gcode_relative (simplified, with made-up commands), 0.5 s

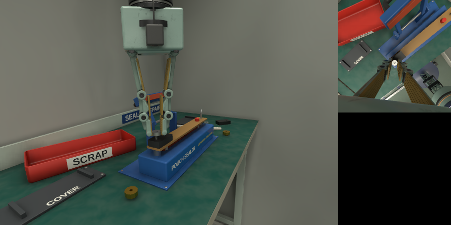R 650 92 133, 0 0 -100, -75 -66 0, 20. Camera 404 424 257, 52 -82 -23, -85 -53 -3

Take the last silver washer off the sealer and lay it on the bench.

G91 G1 X35.7 Y18.2 Z10.3 A-0.2 B0.1 C-6.7 S0.0
